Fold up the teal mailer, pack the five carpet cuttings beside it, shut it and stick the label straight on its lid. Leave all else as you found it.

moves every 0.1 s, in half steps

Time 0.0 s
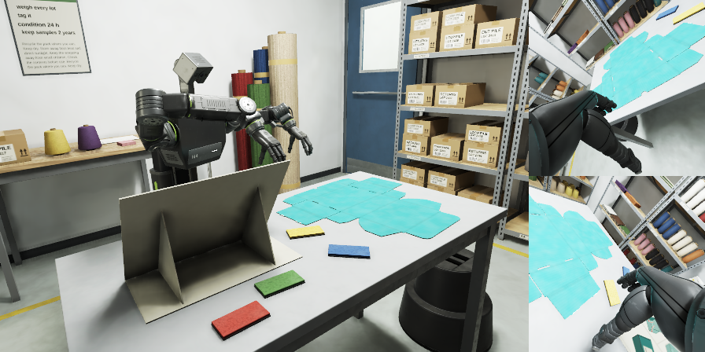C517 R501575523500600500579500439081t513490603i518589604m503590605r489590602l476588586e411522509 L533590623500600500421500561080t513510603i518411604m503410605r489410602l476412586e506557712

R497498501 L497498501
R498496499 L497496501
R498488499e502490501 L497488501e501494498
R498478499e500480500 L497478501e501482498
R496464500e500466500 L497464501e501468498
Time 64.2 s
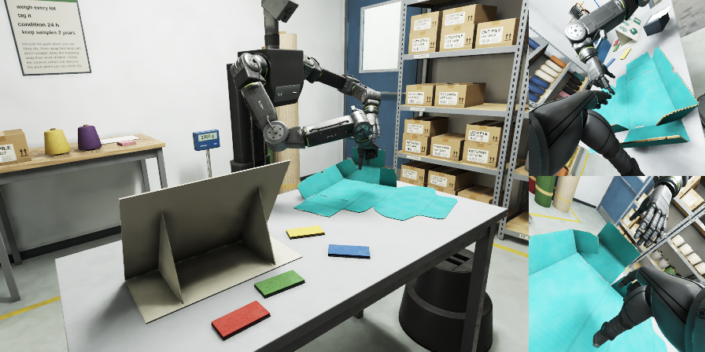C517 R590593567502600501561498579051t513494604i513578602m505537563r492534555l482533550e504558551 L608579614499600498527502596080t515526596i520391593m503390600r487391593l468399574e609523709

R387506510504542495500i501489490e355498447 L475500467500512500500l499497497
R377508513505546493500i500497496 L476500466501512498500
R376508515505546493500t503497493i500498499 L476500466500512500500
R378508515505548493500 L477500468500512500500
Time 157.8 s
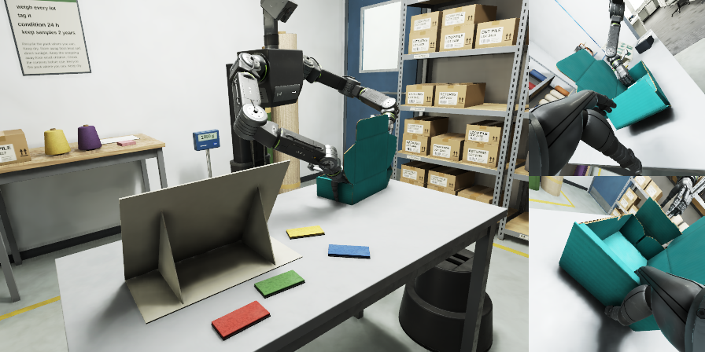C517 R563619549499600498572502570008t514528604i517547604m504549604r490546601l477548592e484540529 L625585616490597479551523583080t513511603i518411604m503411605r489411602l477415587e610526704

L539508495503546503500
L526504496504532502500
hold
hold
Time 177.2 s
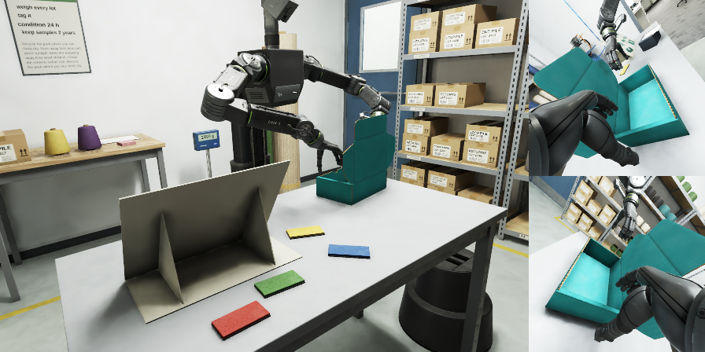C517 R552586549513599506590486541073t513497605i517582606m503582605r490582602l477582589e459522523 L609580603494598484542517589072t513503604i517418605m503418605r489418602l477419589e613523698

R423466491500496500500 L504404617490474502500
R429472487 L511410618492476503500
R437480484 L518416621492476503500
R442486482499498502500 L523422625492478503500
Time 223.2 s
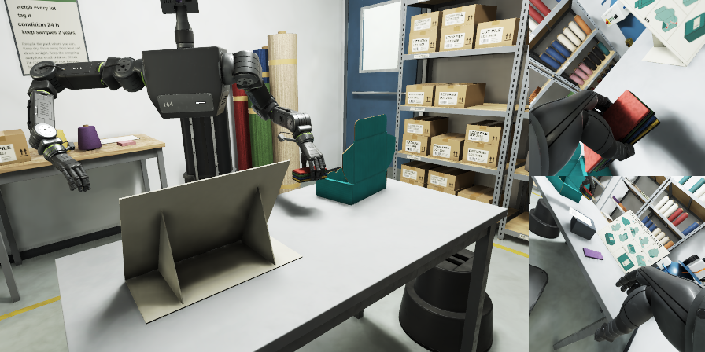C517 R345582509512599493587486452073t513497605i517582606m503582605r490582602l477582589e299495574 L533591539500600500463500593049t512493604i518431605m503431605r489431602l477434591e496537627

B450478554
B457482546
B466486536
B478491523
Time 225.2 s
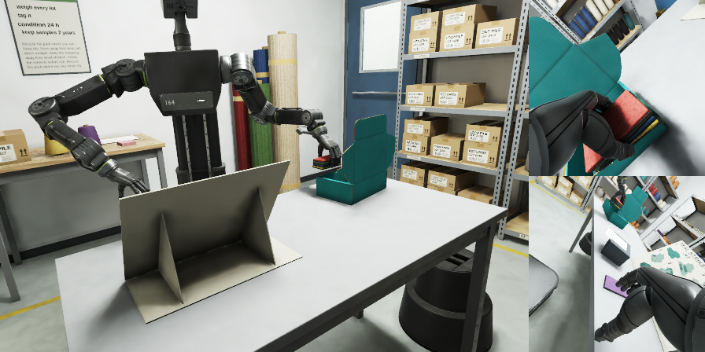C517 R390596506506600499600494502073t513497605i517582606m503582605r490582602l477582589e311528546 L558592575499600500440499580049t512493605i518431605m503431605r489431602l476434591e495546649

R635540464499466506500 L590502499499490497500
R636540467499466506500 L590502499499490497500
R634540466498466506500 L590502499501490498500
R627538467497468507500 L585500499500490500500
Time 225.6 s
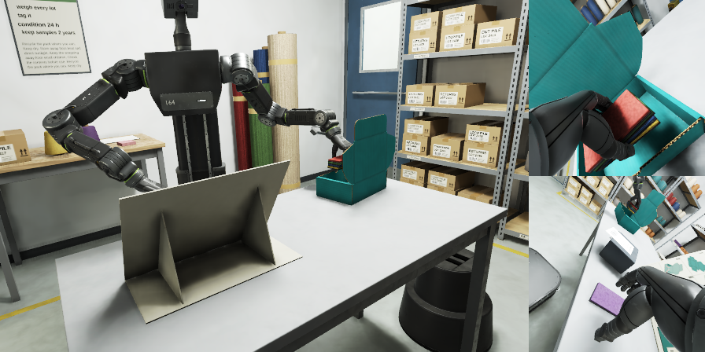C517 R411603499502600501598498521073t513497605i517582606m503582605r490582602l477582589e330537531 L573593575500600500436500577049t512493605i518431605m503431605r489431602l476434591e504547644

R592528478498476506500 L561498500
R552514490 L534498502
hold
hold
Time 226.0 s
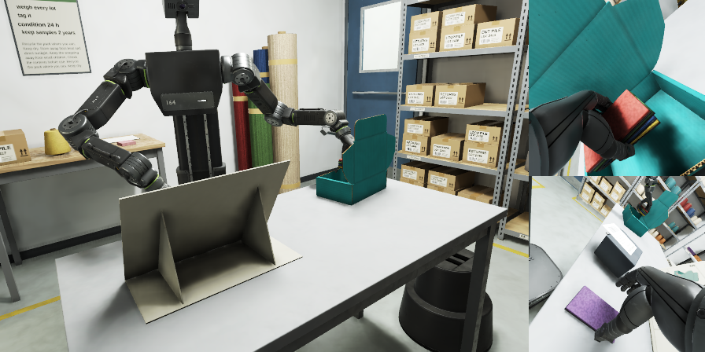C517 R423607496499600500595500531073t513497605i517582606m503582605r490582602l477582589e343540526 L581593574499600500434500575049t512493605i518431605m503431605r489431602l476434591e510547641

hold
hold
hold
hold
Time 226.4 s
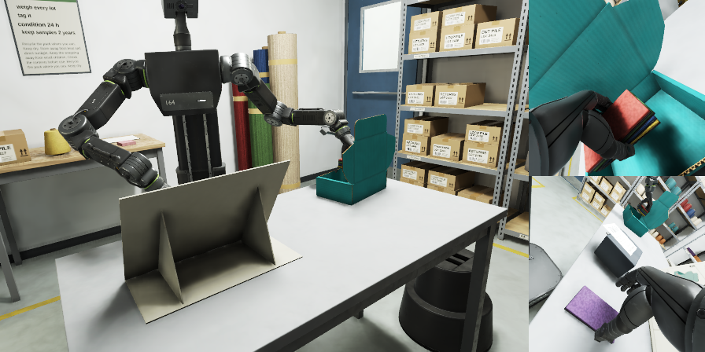C517 R423607496500600500595500531073t513497605i517582606m503582605r490582602l477582589e344541526 L581593574500600500434500575049t512493605i518431605m503431605r489431602l476434591e510547641

L497496503
hold
L494496504
hold
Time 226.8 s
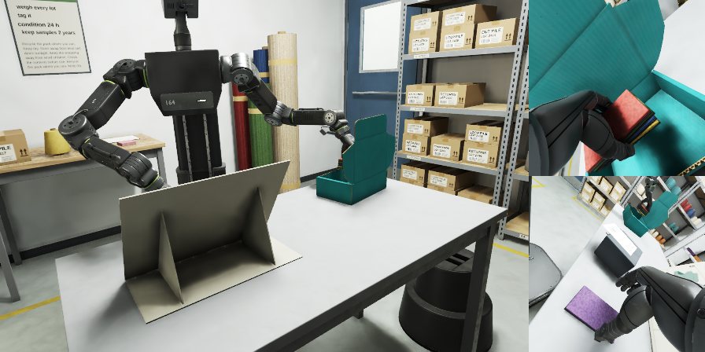C517 R423607496500600500595500531073t513497605i517582606m503582605r490582602l477582589e343541526 L581593575500600500434500575049t512493605i518431605m503431605r489431602l476434591e510547641

hold
hold
hold
R497516501 L500534500
R498532499 L501572498501498498500
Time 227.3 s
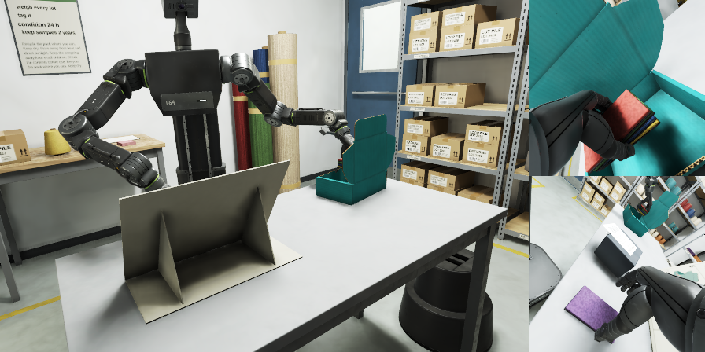C517 R423607496500600500595500531073t513497605i517582606m503582605r490582602l477582589e344541526 L581594575500600500434500575049t512493605i518431605m503431605r489431602l476434591e509547641

R500544500 L501600498
R500546500 L502604496
R499542502e516514503 L499592497500498500500
R497538501e516512503 L498574499
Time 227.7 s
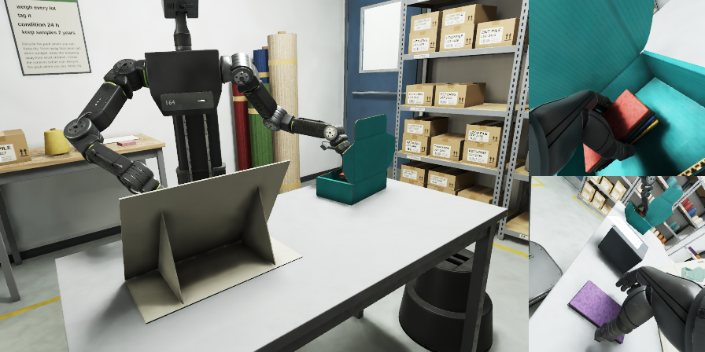C517 R424614496500600500595500531073t513497605i517582606m503582605r490582602l477582589e347544527 L581610574500600500433500574049t512493605i518431605m503431605r489431602l476434591e508552636

R497534501e514510504 L497556501
R497532501 L497544501
R499522502 L497530501
hold
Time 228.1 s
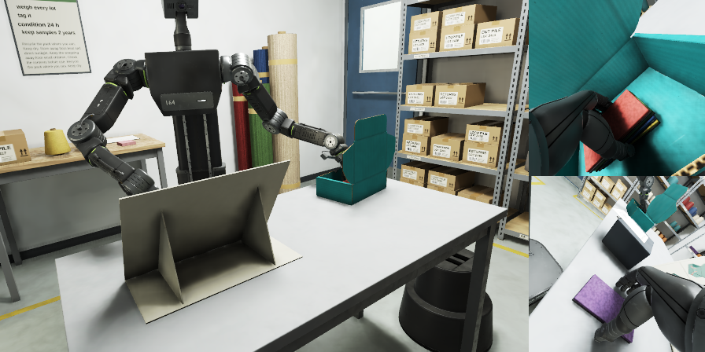C517 R424619496500600500595500531073t513497605i517582606m503582605r490582602l477582589e349545527 L581618574500600500433500574049t512493605i518431605m503431605r489431602l476434591e508554633

hold
hold
hold
Rt500505500i501495500m500494500r500494500l500495502 Lt500492500i500504500m500502500r500501500
Rt500511500i501490500m500489500r500489500l500490503 Lt501500500i500501500m500501500r500501500l499500500
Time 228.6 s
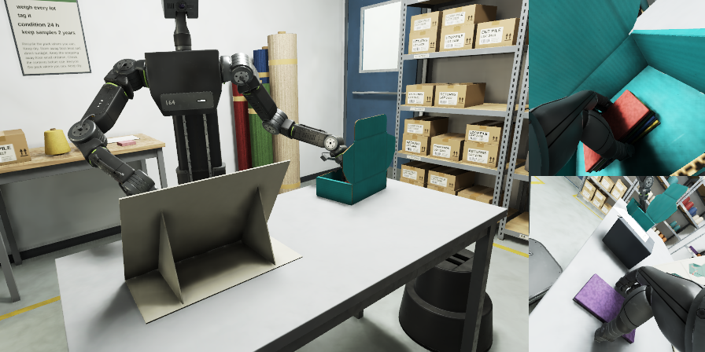C517 R424620496500600500595500531071t513498605i517581606m503582605r490581602l477581589e349546527 L581619574500600500433500574049t512494605i518431605m503431605r489431602l476434591e508555632

Rt500511500i500489500m500488500r500488500l500490502 Lt500501500i500499500m500499500r500499500l500499500
Rt500510500i500490500m500488500r500489500l500492501 Lt500501500i500498500m500498500r500498500l500498500
Rt500501500i499500500m500499500r500496500l500497500 Lt499501500i500497500m500497500r500497500l500497500
Rt500506500i500499500m500501500r500499500 Lt500502500i500497500m500496500r500496500l500496500
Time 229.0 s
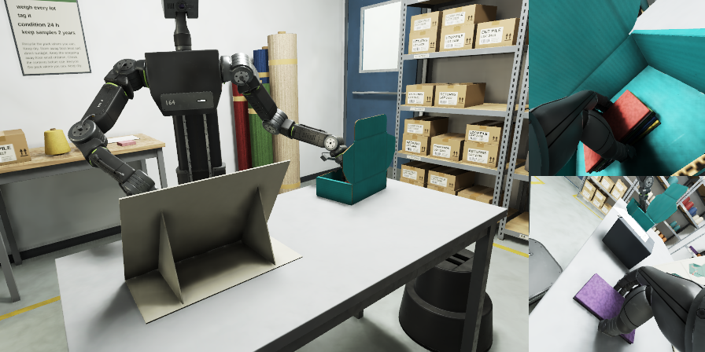C517 R424620496500600500595500531052t513506605i518570606m503570605r490569602l477570592e349546527 L581619574500600500433500574054t513496605i518429605m503429605r489429602l476432591e508555632

Rt500513499i500496500m500499500r500499500 Lt500508500i500491500m500491500r500490500l501491500
Rt500515499i500494500m500498500r500498500 Lt500508500i500490500m500490500r500490500l501488498
Rt500515498i500492499m500495499l500499500 Lt500505500l501492498
Ri500491499m500494499l500497500 Ll500495498
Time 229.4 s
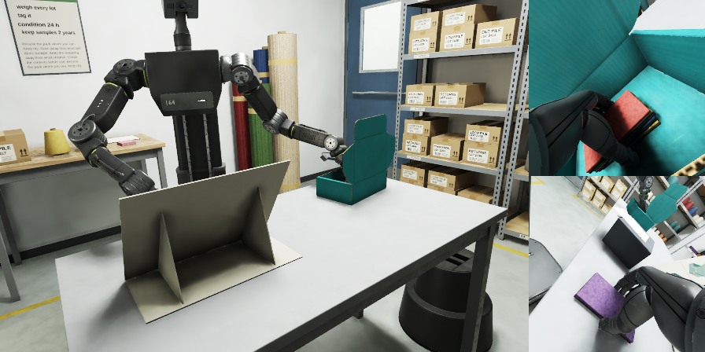C517 R424620496500600500595500531050t514509605i517571606m503571605r489570602l477570592e349546527 L581619574500600500433500574072t512504605i518419605m503419605r489419602l477420590e508555632

hold
hold
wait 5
R497476503 L497468503
R497450503 L497436503
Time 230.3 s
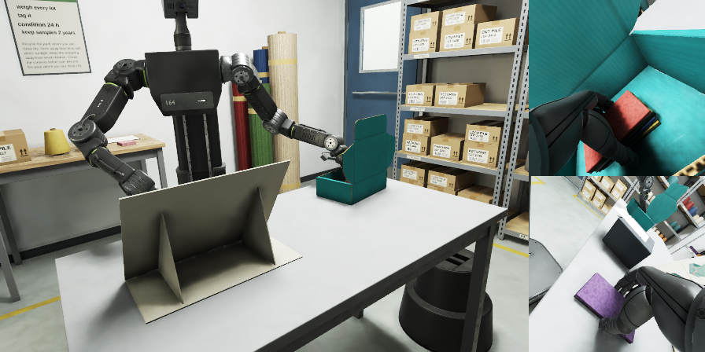C517 R424619496500600500595500531050t514508604i517570605m503570605r489570602l477567592e349546527 L581618574500600500433500574072t512503605i518419605m503418605r489418602l477418589e508554633

R497420501500506500500 L497404503
R497402501501514498500 L497388503
R497394501501522498500 L487384501498506499500
R498398504501528498500e454456491 L474390500496512498500
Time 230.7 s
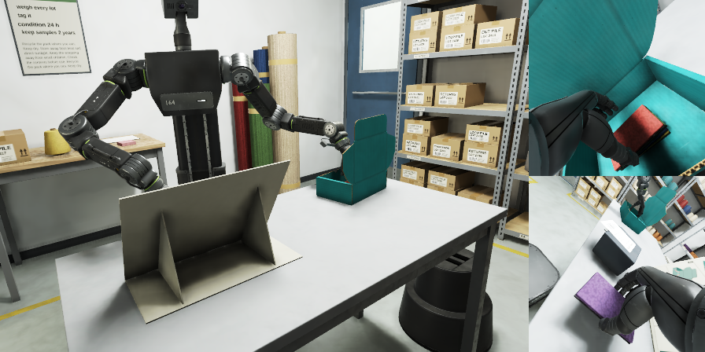C517 R423606496500600500597500525050t514508604i518570605m503570605r489570602l477567592e342540526 L581602574500600500433500574072t512503605i518419605m503418605r489418602l477418589e508550638

R499418502500530500500 L446414499493524497500
R499440502500532500500t499515499r501497500 L423438498489536495500
R498458504501532498500 L403460498487544495500
R497466501501534498500 L397468497487548495500e440490540
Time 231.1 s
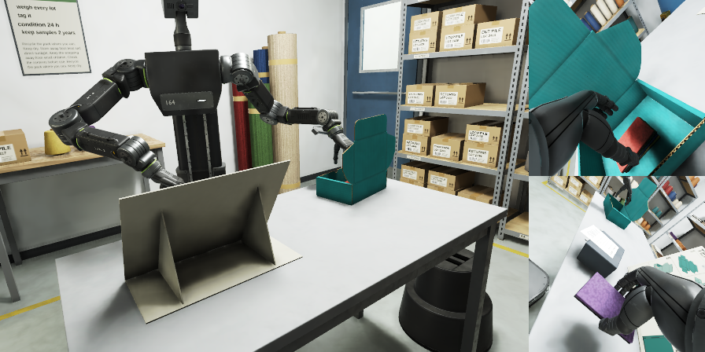C517 R423595496500600500600500508050t513508605i518570605m503570605r490570602l477567592e337535526 L571591573502600495446505584072t512503605i518419605m503418605r489418602l477418589e504545646

R497468501501534498500 L395472497487550495500e432504527
R497470501500534500500 L395474497485550494500
R499470502500534500500 L393476496485552494500
R499472502500532500500 L399478496487548495500
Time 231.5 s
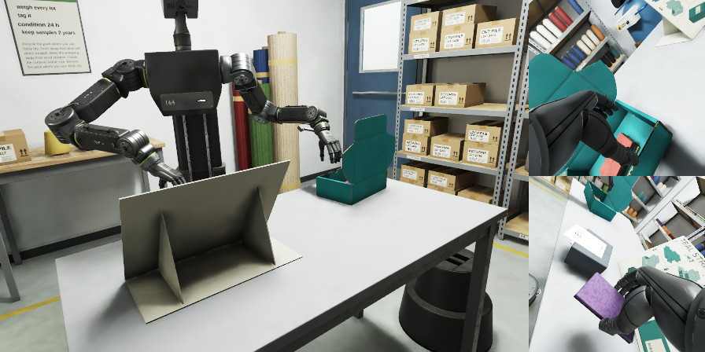C517 R423590496500600500599500489050t513508605i518570605m503570605r490570602l477567592e334534527 L554587572504599488470513595072t512503605i518419605m503418605r489418602l477418589e494545651

R499478502 L426484499490536498500
R499488502500512500500 L457490499
R499494502
hold
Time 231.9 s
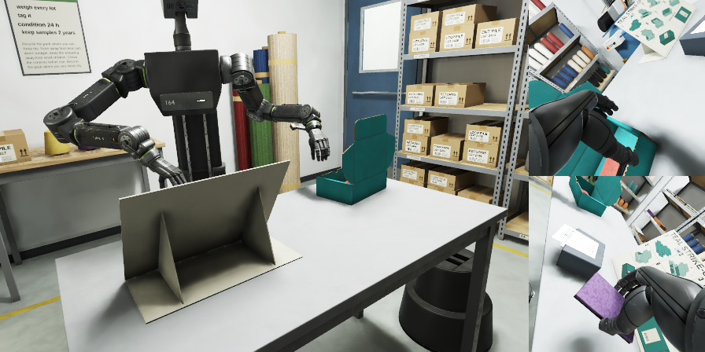C517 R423587496500600500598500480050t513508605i518570605m503570605r490570602l477567592e332534527 L545584572503599483485517597072t512503605i518419605m503418605r489418602l477418589e490543653

L497500501
hold
B500501501
B499505506
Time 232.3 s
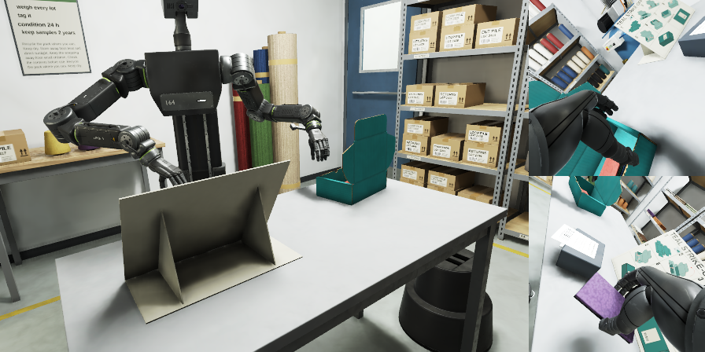C517 R423587496500600500598500480050t513508605i518570605m503570605r490570602l477567592e333534527 L545585572503599483485517597072t512503605i518419605m503418605r489418602l477418589e490543654

B496513515
B493523526
B490533537
B488541547
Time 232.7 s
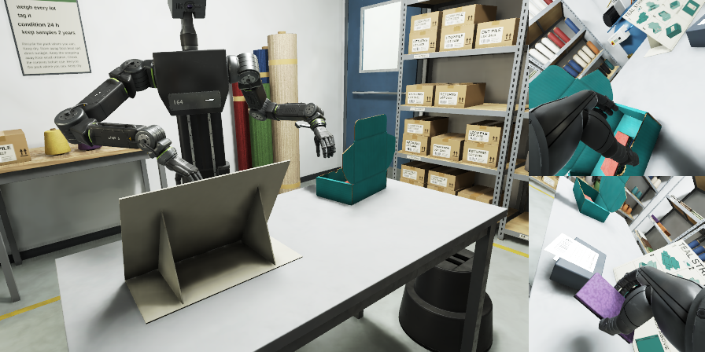C517 R439588500500600500599500487050t513508605i518570605m503570605r490570602l477567592e348534525 L555584585504599483478517596072t512503605i518419605m503418605r489418602l477418589e495543662

B485548555
B483554561
B481558565
R500498504 B480560568
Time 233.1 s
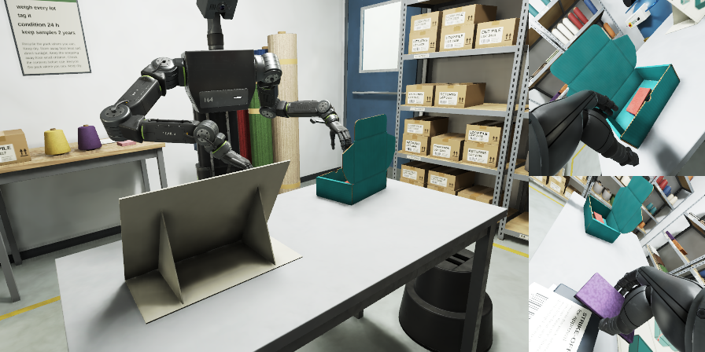C517 R480587515500600500600500505050t513508605i518570605m503570605r490570602l477567592e385534523 L579585619507599484461517591072t512503605i518419605m503418605r489418602l477418589e505542685

B479561570
B479560570
B480558567
B482554562
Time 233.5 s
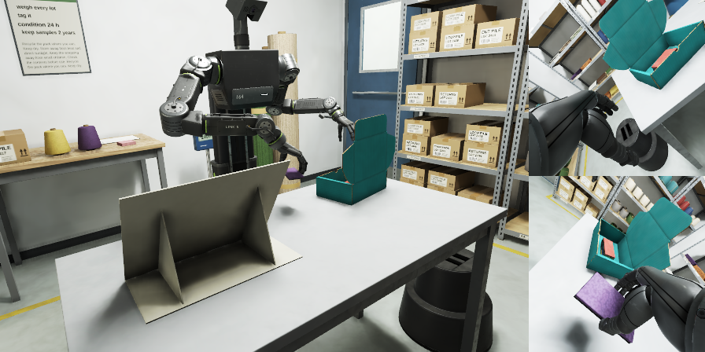C517 R523587542500600500597500526050t513508605i518570605m503570605r490570602l477567592e427534529 L598585665510599486443517581072t512503605i518419605m503418605r489418602l477418589e512543713

B484549556
B487542548
B490534539
L494496498501500498500 B493526529
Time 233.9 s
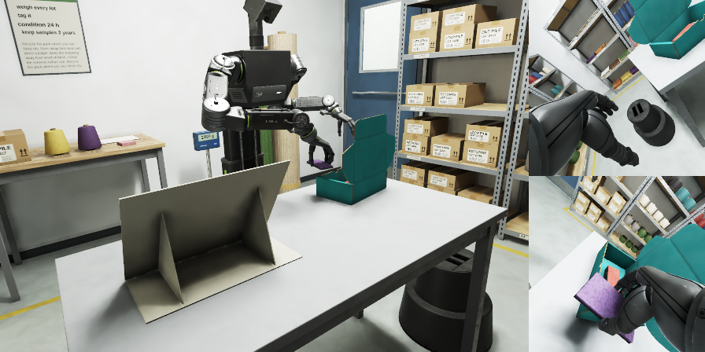C517 R549587566500600500592500540050t513508605i518570605m503570605r490570602l477567592e456534539 L605585699512598487432517571072t512503605i518419605m503418605r489418602l477418589e512543733

B495516518
R497500497501500498500 B498507508
hold
hold
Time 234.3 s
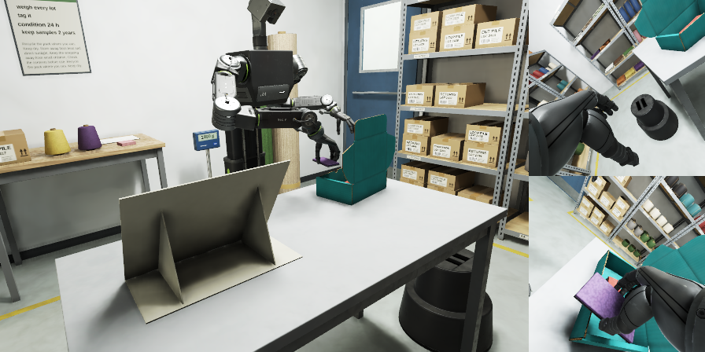C517 R554587572500600500590500543050t513508605i518570605m503570605r490570602l477567592e463534542 L605584707513598488430518569072t512503605i518419605m503418605r489418602l477418589e512542738

hold
hold
hold
L499500502
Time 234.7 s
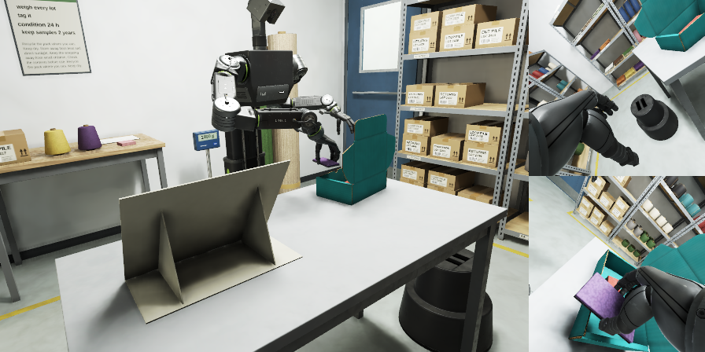C517 R555587572500600500590500543050t513508605i518570605m503570605r490570602l477567592e463534542 L606585706513598488430517569072t512503605i518419605m503418605r489418602l477418589e512543738

hold
Rt500515498m501495500r499497499
hold
R497498501
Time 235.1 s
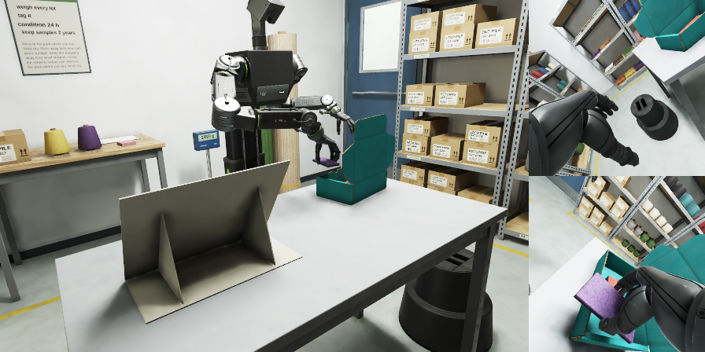C517 R554587572500600500590500543050t513508605i518570605m504570605r489570602l477567592e463534542 L606585706513598488430517569072t512503605i518419605m503418605r489418602l477418589e512543738

hold
hold
hold
R506500501500508500500 L510494467500516500500t500495500i500506500m500506500r500505500l500505502e528512501
R514502502500516500500 L522490433500532500500t500489500i500511500m500512500r500511500l500510503e556532496
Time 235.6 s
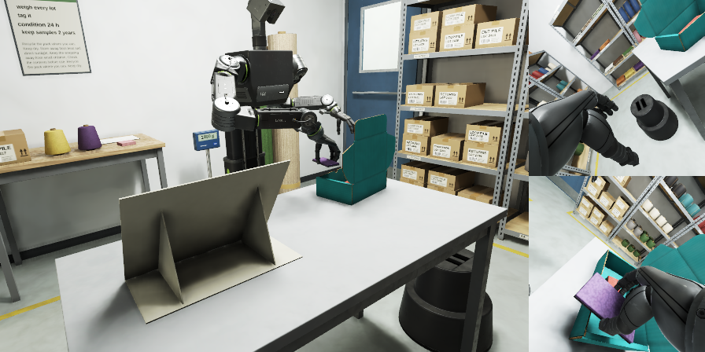C517 R554587572500600500591500542050t513508604i518570605m504570605r489570602l477567592e463534542 L606584705512598488431517570070t512502605i518420605m503419605r489419602l477419589e513543738

R523502503500522500500 L531486407500544500500t500489500i500512500m500512500r500511500l500510502e583536499
R525502502500526500500 L538484396500548500500t500490500i500512500m500512500r500511500l500510501
R525502502500526500500 L537484392500550500500t500490500i500511500m500511500r500511500l500505500
R524502504500526500500 L537482392500552500500t500490500i500505500m500505500r500505500l500505500
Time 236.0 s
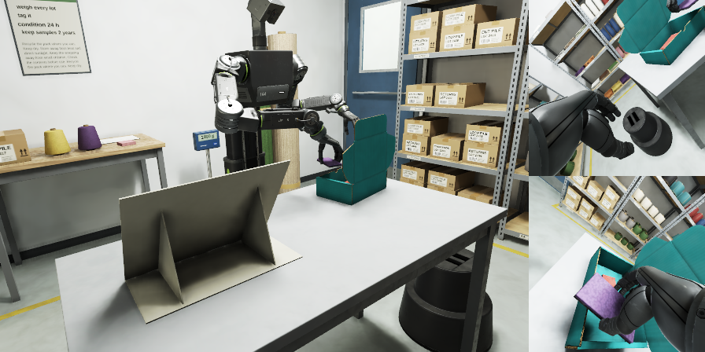C517 R558588572500600500595500530050t513508604i518570605m504570605r489570602l477567592e465536544 L611583689509599485450517585042t512489605i518435605m503435605r489434602l477432592e527548738

R524502504500526500500 L535482393500552500500t500497500i500504500m500504500r500505500l500505500e629496509
R524502504499528497500 L535482393498552499500t500497500e632490502
R525502502499528497500 L531484391498552499500t500498499i500502500m500501500
R524502504500528500500 L527486390498552499500t501492498i500505499m500502499
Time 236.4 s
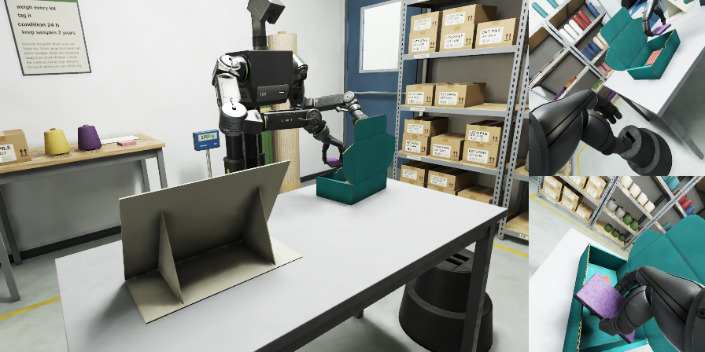C517 R563588573500600500599500516050t513508604i518570605m504570605r489570602l477567592e468539546 L617580672504599483476517596032t512484605i518439605m503439605r489438602l477436592e548547738

R525504502500528500500 L522490388498550499500t500499500i500501500m500501500
R525504502500528500500 L513492388498550499500i500499500
R527504503500530500500 L503496386497550501500m500499501e616486452
R527504503498532499500 L495498385497552501500t500501500e609486444
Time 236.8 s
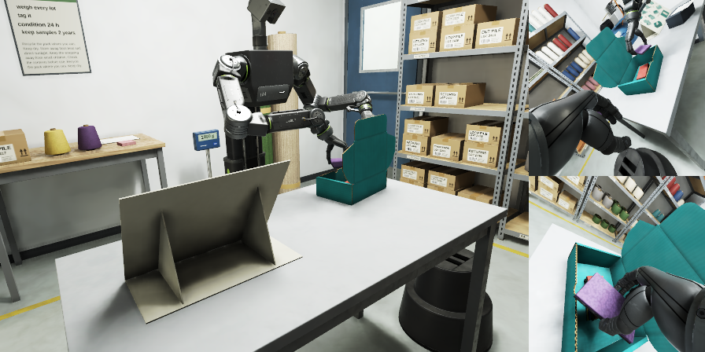C517 R567589573500600500600500500050t513508604i518570605m504570605r489570602l477567592e473542549 L620579654499598482504518598030t513482605i518440605m503439605r489439602l477436592e567546732

R529506504498532499500 L483502382496552500500e604482440
R531506504499532497500 L474506382496550500500e595486430
R531508504501534498500 L464510380496550500500e586492421
R531508504500534500500 L456514379495550502500e574502408
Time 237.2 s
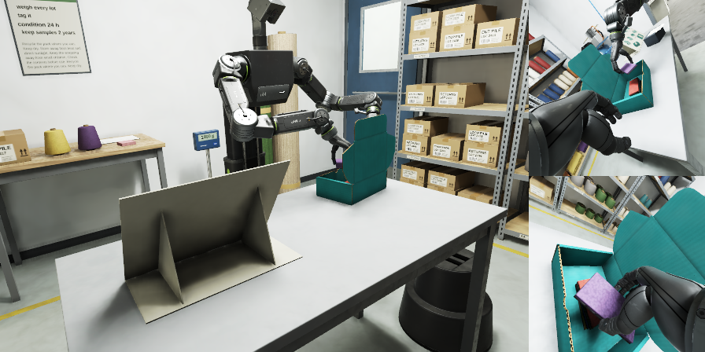C517 R572591573500600500598500482050t513508604i518570605m504570605r489570602l477567592e477546553 L616581635493598482531519593031t513483604i518439605m503439605r489439602l477437592e583544721

R531506504500534500500 L450516377493550501500e567504398
R533508503498536499500 L445518374493552501500e562502390
R533508503498536499500 L444518372493552501500e559498382
R531508504498534499500 L445518379493548501500e552494379
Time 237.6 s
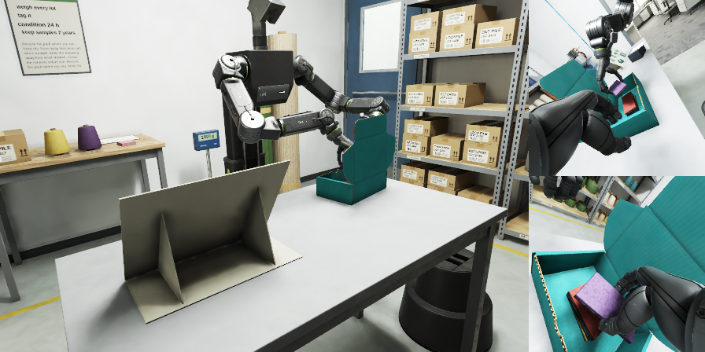C517 R578592574500600500593500464050t513508604i518570605m504570605r489570602l477567592e484549558 L608584616487598482555522580031t513483604i518439605m503439605r489439602l477437592e593544705

R521504502500524500500 L460512411495536502500e535494408
Rt501515499m499495499r501497500
hold
L492496492498502499500
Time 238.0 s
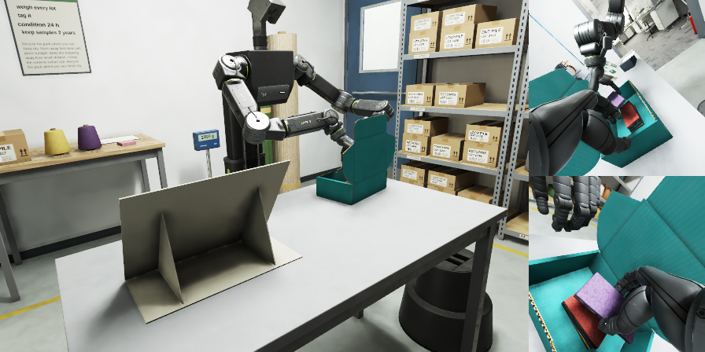C517 R581593574500600500589501454050t514508605i518570605m503570605r489569602l477567592e487550561 L604586605483597483567524571031t513483604i518439605m503439605r489439602l477437592e598543694

hold
hold
L496500498
Rt499516498
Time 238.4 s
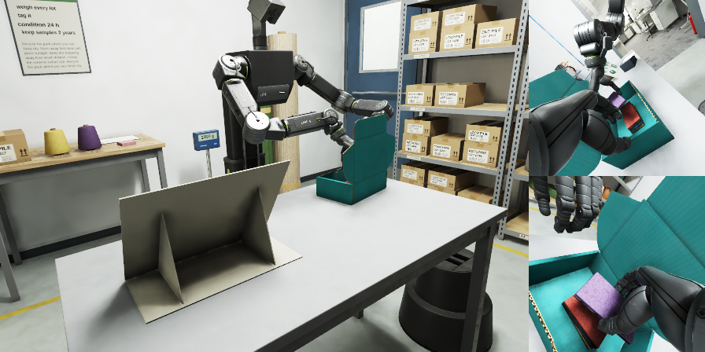C517 R581593574500600500589500454050t514508605i518570605m503570605r490569602l477567592e488550561 L604585604483597483567524570031t513483604i518439605m503439605r489439602l477437592e598543693

hold
L496500500
hold
R498498499
hold
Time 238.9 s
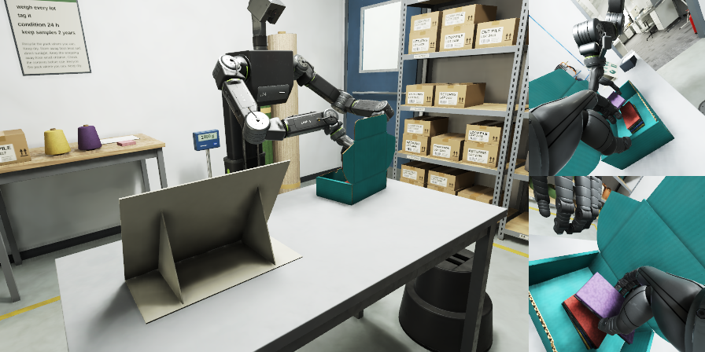C517 R581593574500600500589500454049t514508605i518570605m503570605r490569602l477567592e488550561 L603586604483597482567524570031t513483604i518439605m503439605r489439602l477437592e597543693

hold
hold
R495530502501512498500 L483512488
R495562502499524497500t498515498m501495499 L469522476
R494580504498530499500 L464528472500502500500
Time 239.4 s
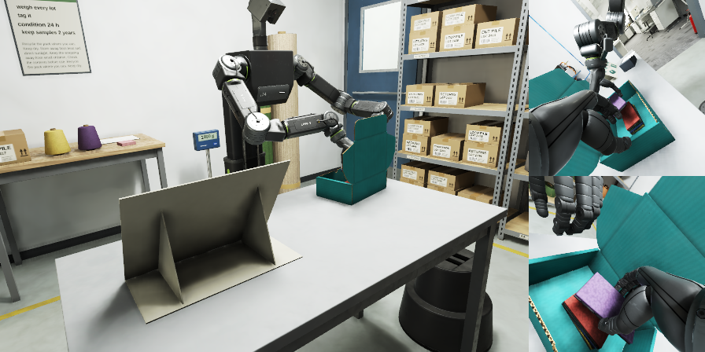C517 R581596574500600500586500450049t514508605i518570605m503570605r490569602l477567592e488552563 L602587603483597482567524570031t513483604i518439605m503439605r489439602l477437592e597544692

R495580502498530499500 L468524473
R497566503500524500500 L479514482
R497552501500518500500
R497532501500512500500 L493502497
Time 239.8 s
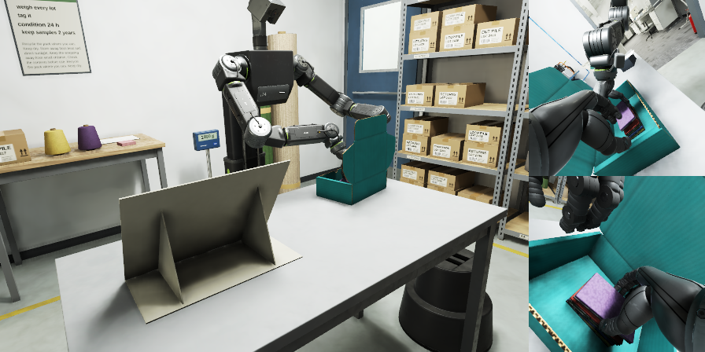C517 R581608574500600500578500438050t513508604i518570605m504570605r490570602l477567592e489556569 L598591600483597483567524570031t513483604i518439605m503439605r489439602l477437592e596547690

hold
hold
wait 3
Rt500516498m500496499
L497496501
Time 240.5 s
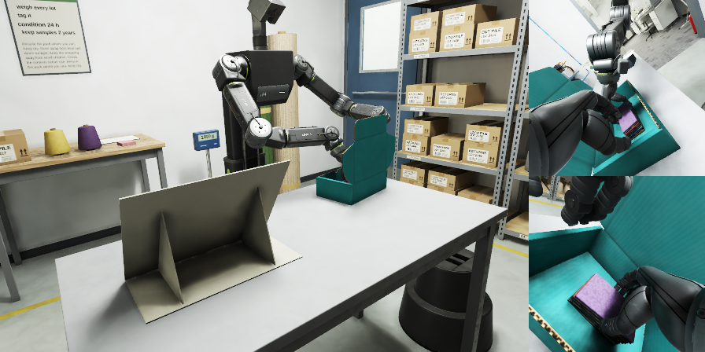C517 R581610574500600500577500436050t513508604i518570605m504570605r490570602l477567592e489557571 L598591600483597483567524570031t513483604i518439605m503439605r489439602l477437592e595547690

hold
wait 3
Rt500508500i500496500m500498500r500499500 Lt500498500i500501500m500501500r500502500l500503500
Rt500501500i500499500m500499500r500499500 Lt500493499i500503499m500502499
Rt500499500i500501500m500501500r500501500l500501500 Lt500499500i500501500m500501500l500502500
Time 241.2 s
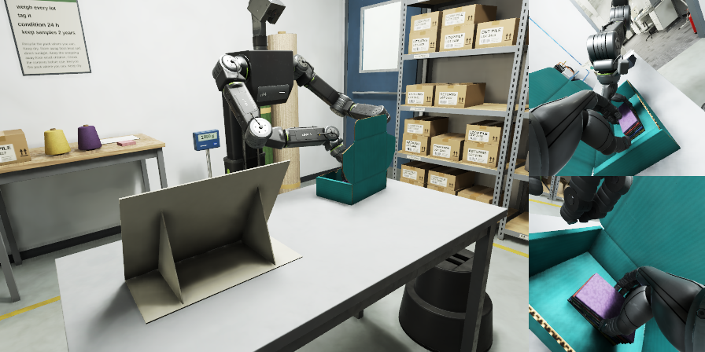C517 R581610574500600500577500436051t513507604i518570605m504570605r490570602l477567592e489557571 L598590600483597483567524570028t513481604i518440605m503439605r489440602l477439592e596547690

Rt500499500i500502500m500502500r500502500l500502500 Lt500494499i500503500m500502500
Rt500498500i500503500m500503500r500503500l500503500 Lt500502500i500500501
Rt500498500i500503500m500503500r500503500l500504500 Lt500497500i500501500
Rt500492500i500508500m500508500r500508500l500509499 Lt500503501i500499500
Rt500488500i500512500m500513500r500510500l500513497
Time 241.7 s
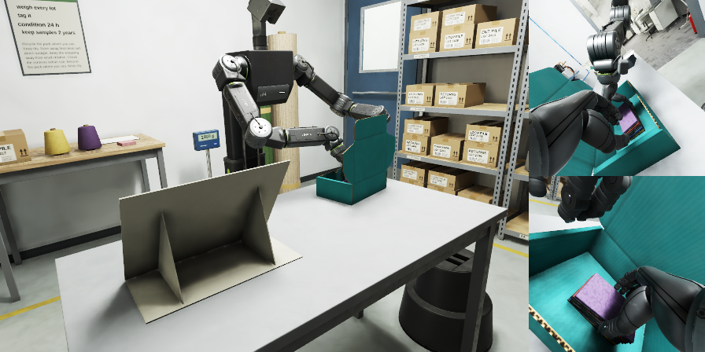C517 R581610574500600500577500436059t513503605i518575605m503575605r490575602l477574592e489557571 L598590600483597483567524570024t513478604i518442605m503441605r489441602l477439592e596547690

Rt500486498i500512499m500514500r500515500l500513495
Rt500491498i500507499m500510500 Lt500501500
Ri500505499r500507500l500506497
Rt500498500
